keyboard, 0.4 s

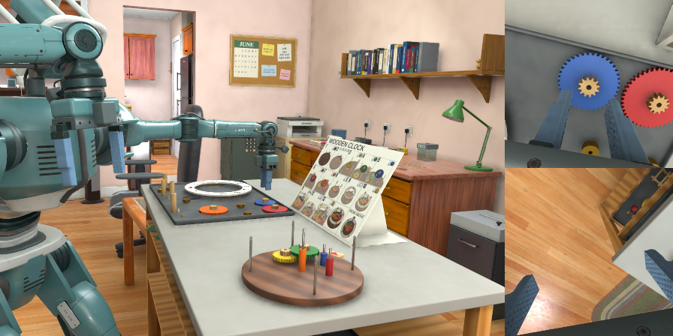R -257 142 721, 12 99 -4, 36 0 93, 110. L 59 348 1598, 0 100 0, 36 0 -93, 35. Base. Camera 424, 0 17 98, 100 -3 0

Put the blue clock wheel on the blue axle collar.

L> f21 w1
